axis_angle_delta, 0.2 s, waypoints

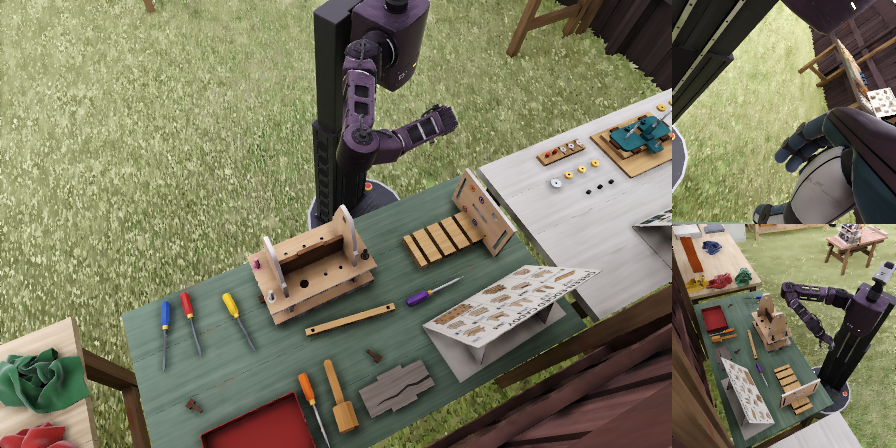R 281 -83 324, 8 12 -99, -59 80 5, 38, tips 12 14 104, 18 64 105, 4 64 105, -11 65 102, -23 67 92. Base. Camera 603 -941 1300, -31 39 -87, 77 64 1

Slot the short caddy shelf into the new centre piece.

position: 0.1 0.0 0.0; rotation: -0.20 0.98 -0.06 0.1; gripper: 3.8; thumb: 0.0 0.0 0.0; index: 0.0 -0.1 0.0; middle: 0.0 0.0 0.0; ring: 0.0 0.0 0.0
base: 2.2 5.6 -4.5
